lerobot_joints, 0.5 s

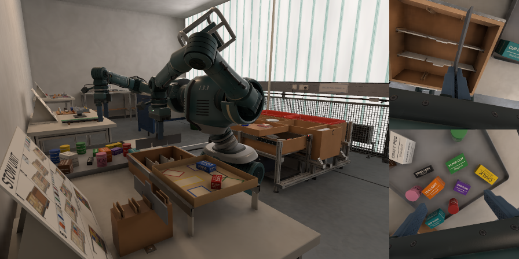R joints 116 73 -100 107 -78 102 -115, 400 -371 981, -1 0 -100, -51 -86 0, 110. L joints 123 11 -105 118 -64 69 92, 292 -15 935, 0 -1 -100, -9 -100 1, 2. Torso joints 303. Base. Camera 769 824 1169, -60 -77 -21, -79 62 -1
{"right_j1.pos": 116.2, "right_j2.pos": 73.2, "right_j3.pos": -100.3, "right_j4.pos": 107.1, "right_j5.pos": -78.2, "right_j6.pos": 102.1, "right_j7.pos": -114.6, "right_grip.pos": 100, "left_j1.pos": 122.9, "left_j2.pos": 11.1, "left_j3.pos": -105.2, "left_j4.pos": 118.1, "left_j5.pos": -64.1, "left_j6.pos": 68.8, "left_j7.pos": 92.5, "left_grip.pos": 2, "t1.pos": 303.5, "forward.pos": 0.0, "left.pos": 0.0, "turn_left.pos": 0.0}

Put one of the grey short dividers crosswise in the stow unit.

{"right_j1.pos": 116.1, "right_j2.pos": 73.2, "right_j3.pos": -100.3, "right_j4.pos": 107.1, "right_j5.pos": -78.2, "right_j6.pos": 102.1, "right_j7.pos": -114.6, "right_grip.pos": 100, "left_j1.pos": 122.8, "left_j2.pos": 7.8, "left_j3.pos": -109.4, "left_j4.pos": 122.2, "left_j5.pos": -73.1, "left_j6.pos": 63.2, "left_j7.pos": 99.9, "left_grip.pos": 0, "t1.pos": 303.5, "forward.pos": 0.0, "left.pos": 0.0, "turn_left.pos": 0.0}
